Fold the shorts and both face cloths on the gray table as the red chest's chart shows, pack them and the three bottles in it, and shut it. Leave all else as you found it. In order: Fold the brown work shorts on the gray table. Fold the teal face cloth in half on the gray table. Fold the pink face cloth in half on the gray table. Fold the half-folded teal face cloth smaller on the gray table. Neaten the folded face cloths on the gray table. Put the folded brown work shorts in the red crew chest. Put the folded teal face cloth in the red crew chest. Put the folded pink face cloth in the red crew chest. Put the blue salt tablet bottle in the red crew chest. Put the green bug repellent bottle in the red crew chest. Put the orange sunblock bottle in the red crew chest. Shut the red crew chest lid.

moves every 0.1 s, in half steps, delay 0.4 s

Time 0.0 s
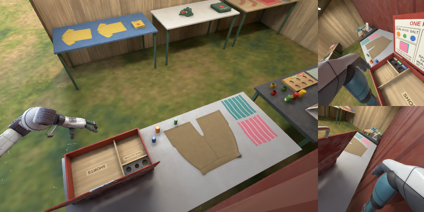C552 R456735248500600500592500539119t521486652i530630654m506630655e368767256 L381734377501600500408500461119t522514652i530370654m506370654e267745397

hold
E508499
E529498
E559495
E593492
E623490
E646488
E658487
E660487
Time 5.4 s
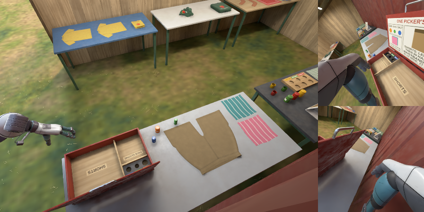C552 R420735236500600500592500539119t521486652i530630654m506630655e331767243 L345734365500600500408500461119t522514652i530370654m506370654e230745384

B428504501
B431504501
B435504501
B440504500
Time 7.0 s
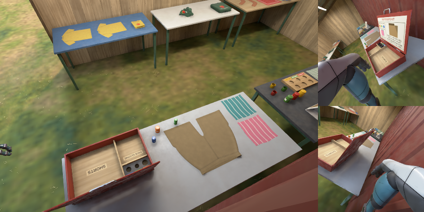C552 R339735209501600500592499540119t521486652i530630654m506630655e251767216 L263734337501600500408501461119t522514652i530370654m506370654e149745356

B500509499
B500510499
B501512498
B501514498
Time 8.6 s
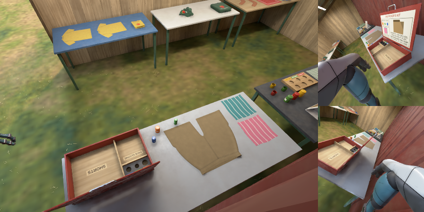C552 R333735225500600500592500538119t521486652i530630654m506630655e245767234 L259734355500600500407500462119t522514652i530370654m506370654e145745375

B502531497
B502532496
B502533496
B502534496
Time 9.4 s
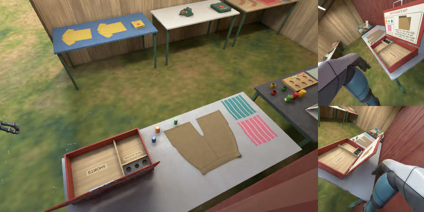C552 R325735245500600500593500537119t521486652i530630654m506630655e236767257 L254734377500600500407500464119t522514652i530370654m506370654e140745401

B502539495
B502540495
B502540495
B502541496
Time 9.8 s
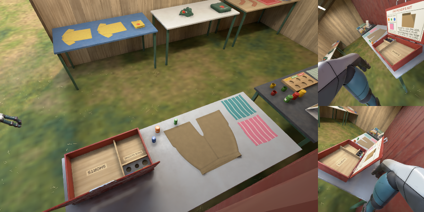C552 R321735257500600500594500535119t521486652i530630654m506630655e232767270 L251734389500600500406500465119t522514652i530370654m506370654e137745415

B502541496
B502542495
B502542495
B503543495
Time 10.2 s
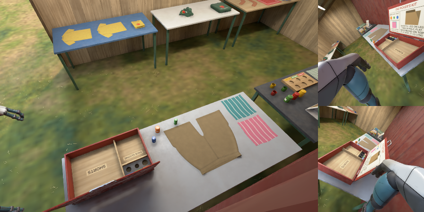C552 R316735269500600500594500534119t521486652i530630654m506630655e228767284 L248734403500600500406500467119t522514652i530370654m506370654e135745430

B503543495
B502543495
B502544495
B502544495
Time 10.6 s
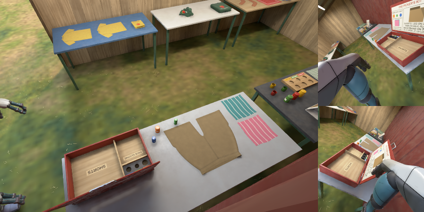C552 R312735281500600500594500533119t521486652i530630654m506630655e224767295 L246734415500600500405500468119t522514652i530370654m506370654e133745442

B503544495
B503544495
B503544495
B502544495
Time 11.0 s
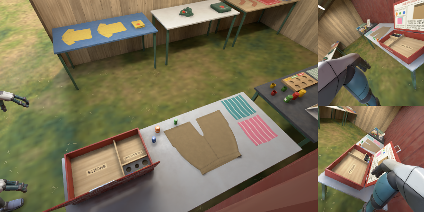C552 R307735297500600500595500532119t521486652i530630654m506630655e219767315 L243734432500600500405500469119t522514652i530370654m506370654e130745463

B502544495
B502544495
B502544495
B502544495
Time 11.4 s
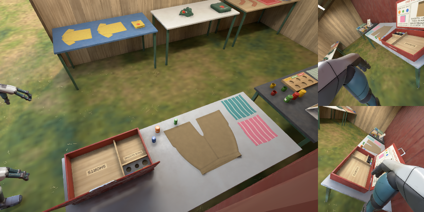C552 R303735310500600500595500530119t521486652i530630654m506630655e216767326 L240734446500600500404500470119t522514652i530370654m506370654e128745476

B503543495
B503542495
B502542495
B502542495
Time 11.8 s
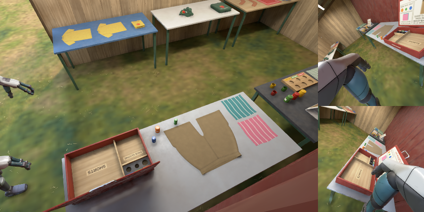C552 R298735326500600500596499529119t521486652i530630654m506630655e210767346 L237734463500600500404500472119t522514652i530370654m506370654e126745497

B502542496
B502541496
B502540496
B503539495
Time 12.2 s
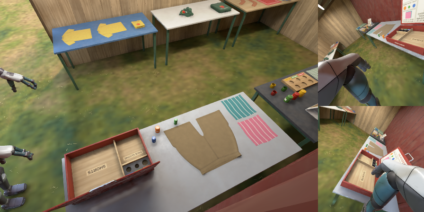C552 R295735338500600500596500528119t521486652i530630654m506630655e208767357 L236734476500600500404500473119t522514652i530370654m506370654e125745509

B503539495
B502538495
B502537496
B502536496
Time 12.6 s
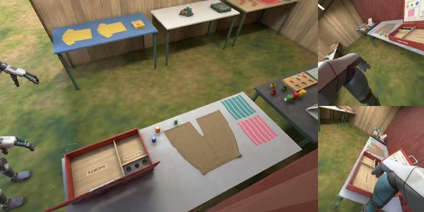C552 R291735353500600500596500526119t521486652i530630654m506630655e204767372 L234734491500600500403500474119t522514652i530370654m506370654e123745525

B502535496
B501534496
B501533497
B502532497
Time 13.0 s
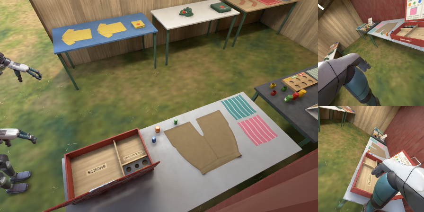C552 R288735365500600500597500525119t521486652i530630654m506630655e201767386 L233734504500600500403500476119t522514652i530370654m506370654e122745540

B502531496
B502530496
B501529497
B502528497
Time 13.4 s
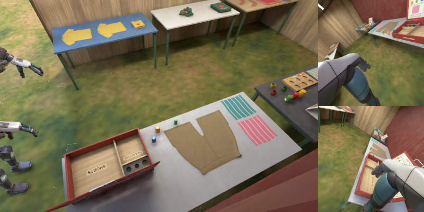C552 R285735376500600500597500524119t521486652i530630654m506630655e199767398 L231734516500600500403500477119t522514652i530370654m506370654e121745553

B501526497
B501525497
B501524498
B502522497
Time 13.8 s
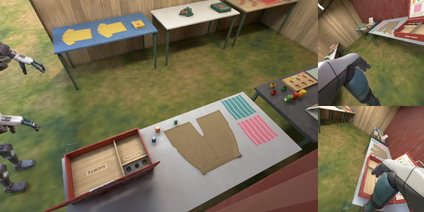C552 R282735388500600500597500523119t521486652i530630654m506630655e196767412 L230734528500600500403500478119t522514652i530370654m506370654e120745568

B501521497
B501519498
B501518498
B501516498
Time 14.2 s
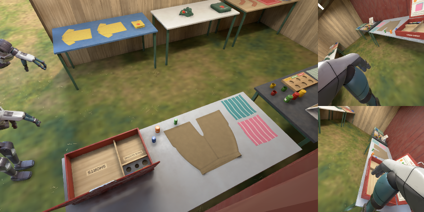C552 R280735395500600500597500522119t521486652i530630654m506630655e195767419 L229734536500600500402500478119t522514652i530370654m506370654e120745575

B501515498
B501514499
B501512499
B500511499
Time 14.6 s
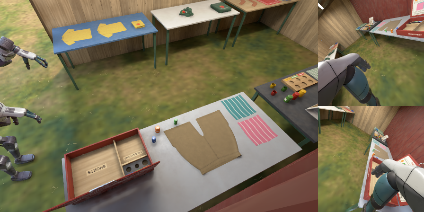C552 R279735402500600500598500522119t521486652i530630654m506630655e193767427 L229734543500600500402500479119t522514652i530370654m506370654e120745584

B500509499
B500508499
B500506499
B500504499
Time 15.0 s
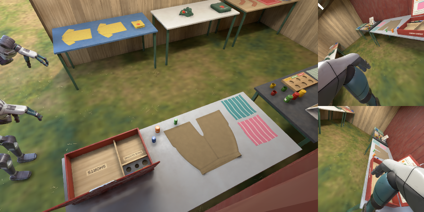C552 R278735406500600500598500521119t521486652i530630654m506630655e193767431 L229734548500600500402500479119t522514652i530370654m506370654e120745588

hold
hold
hold
hold
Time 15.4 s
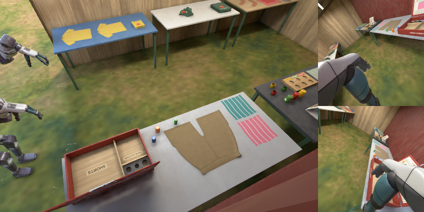C552 R277735409500600500598500521119t521486652i530630654m506630655e192767434 L228734551500600500402500480119t522514652i530370654m506370654e120745591

R502496500500500498500
R504490499499500496500
R509484498499500494500e507500487
R511476494500500492500e511502478
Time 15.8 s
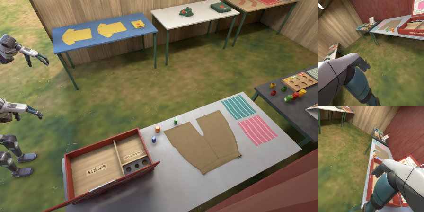C552 R278735409500600500598500521119t521486652i530630654m506630655e192767434 L228734551500600500402500480119t522514652i530370654m506370654e120745591

R514470493499500487500e513502474
R516464493499500485500e514502470
R519458496497500483500e515502466
R521450496498498481500e518498461
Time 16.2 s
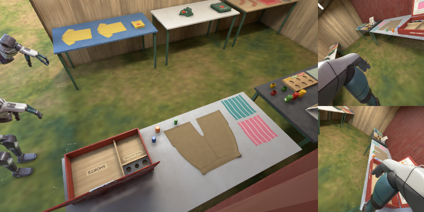C552 R279733409504600500598497521119t521486652i530630654m506630655e193767432 L228734551500600500402500480119t522514652i530370654m506370654e120745591

R521446498498498479500e519500457
R521442498499498477500e521500449
R520438502499496477500e521500445
R517436506499494475500e523498439
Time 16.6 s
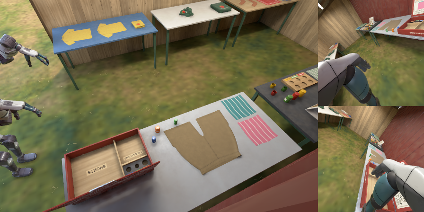C552 R283724408514599498597487521119t521486652i530630654m506630655e197767425 L228734551501600500402500480119t522514652i530370654m506370654e120745591

R516438511499492475500e522498435
R513438515499490475500e520498431
R512442521499488477500e519496426
R509448526498486479500e518496422
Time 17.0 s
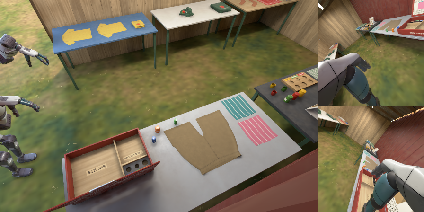C552 R287714408527596497594474523119t521486652i530630654m506630655e200767417 L228734551501600500402500480119t522514652i530370654m506370654e120745591

R506454532498486479500e515494419
R503464535498484481500e511496415
R498472538499482485500e510492412
R496484540500480490500e509490408
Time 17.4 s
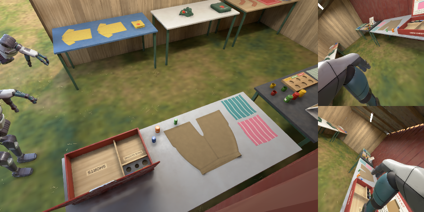C552 R291701411543590497587460529119t521486652i530630654m506630655e204766403 L228734551500600500402500480119t522514652i530370654m506370654e120745592

R494494540500480492500e505488407
R490504537501482496500e501484404
R486510530500484500500e499478404
R483516523499486504500e497472403
